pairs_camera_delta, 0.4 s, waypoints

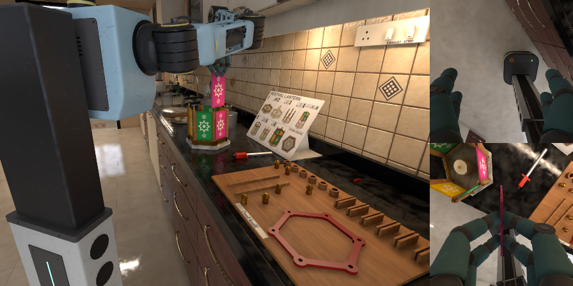R 15 -299 997, 0 95 32, 77 21 -61, 0, tips 19 -6 130, 19 7 130, -19 6 130, -19 -6 130. L -443 -279 974, -1 95 33, 95 11 -30, 112, tips 19 66 131, 19 -66 131, -19 -66 131, -19 66 131. Base. Camera 415, 1 -95 -32

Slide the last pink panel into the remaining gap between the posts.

R: position x=-4 y=+0 z=+6 rotation rx=-0.3 ry=+0.1 rz=-0.3 grip=+1 thumb thumb_x=+0 thumb_y=+18 thumb_z=-11 index index_x=+0 index_y=-29 index_z=-20 middle middle_x=+0 middle_y=-29 middle_z=-19 ring ring_x=+0 ring_y=+27 ring_z=-18 | L: position x=-4 y=+0 z=+6 rotation rx=-0.2 ry=+0.0 rz=-0.2 | base forward=+75 left=+74 turn_left=+0.0
